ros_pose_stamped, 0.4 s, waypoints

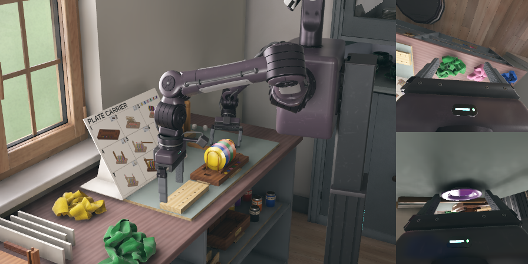R 444 -439 29, -11 70 -70, -99 -15 0, 110. L 332 506 286, 0 0 -100, 0 100 0, 110. Base. Camera -159 1765 973, 29 -88 -36, -95 -32 0
right_pose: {position: {x: 0.4440, y: -0.4393, z: 0.0288}, orientation: {x: -0.700, y: 0.601, z: 0.292, w: 0.251}}
right_gripper: {position: 0.1098}
left_pose: {position: {x: 0.3318, y: 0.5055, z: 0.2857}, orientation: {x: 0.001, y: -1.000, z: 0.001, w: 0.001}}
left_gripper: {position: 0.1100}
base: {forward: 0.0000, left: 0.0000, turn_left: 0.000}

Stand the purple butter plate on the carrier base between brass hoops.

right_pose: {position: {x: 0.4443, y: -0.4396, z: 0.0279}, orientation: {x: -0.700, y: 0.602, z: 0.290, w: 0.251}}
right_gripper: {position: 0.0888}
left_pose: {position: {x: 0.3316, y: 0.5056, z: 0.2856}, orientation: {x: 0.001, y: -1.000, z: 0.001, w: 0.001}}
base: {forward: -0.0001, left: -0.0004, turn_left: 0.000}
